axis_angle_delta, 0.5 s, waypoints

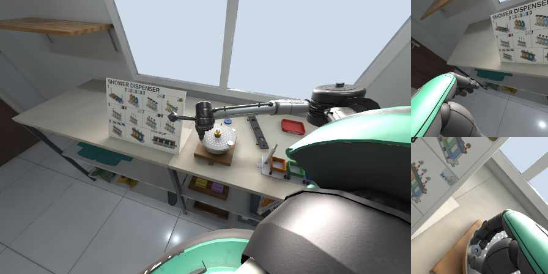R 457 -263 111, 0 -1 -100, 83 -55 1, 13, tips 15 31 124, 24 59 126, 6 60 125, -9 40 59, -21 40 54. L 381 196 391, 0 0 -100, -100 0 0, 96, tips 15 12 123, 21 -106 124, 4 -106 125, -13 -107 122, -28 -104 102. Base. Head -32 45. Camera 82 -43 555, 58 -37 -72, -53 -85 2

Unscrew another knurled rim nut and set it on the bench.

right position: -0.1 0.1 0.0; rotation: 0.04 -0.04 1.00 8.2; gripper: 0.0; thumb: 0.2 1.8 -0.6; index: -0.2 -1.1 -0.4; middle: -0.1 -0.9 -0.4; ring: -0.1 0.2 -0.3; little: 0.0 0.2 -0.3
left position: 0.0 0.0 0.0
base: 0.0 0.0 0.0
